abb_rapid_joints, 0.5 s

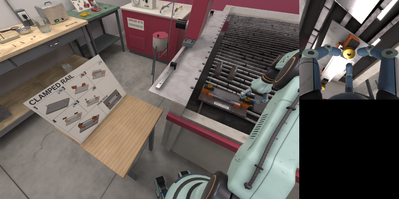R joints 53 45 67 8 62 162, 366 -501 943, 0 0 -100, -79 62 0, 43, tips 0 -30 132, 26 15 132, -25 15 132. Torso joints 269. Base. Head -12 52. Camera 47 194 1512, 60 -13 -79, -21 -98 0
MoveAbsJ [53.0,45.5,67.5,7.5,62.2,161.8], vmax, fine, tool0;
g_MoveTo 43.1;
Set_thumb [0.0,-29.5,132.5];
Set_index [25.8,14.6,132.1];
Set_middle [-25.5,14.9,132.3];
Set_torso [269.3];
Set_base [0.0,0.0,0.0];
Set_head [-12.0,51.9];

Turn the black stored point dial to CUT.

MoveAbsJ [53.7,35.4,76.8,7.7,62.9,109.0], vmax, fine, tool0;
g_MoveTo 43.0;
Set_thumb [0.0,-29.9,132.3];
Set_index [26.1,14.9,131.9];
Set_middle [-25.8,14.8,132.0];
Set_base [-0.1,0.0,0.0];
Set_head [-12.0,51.8];
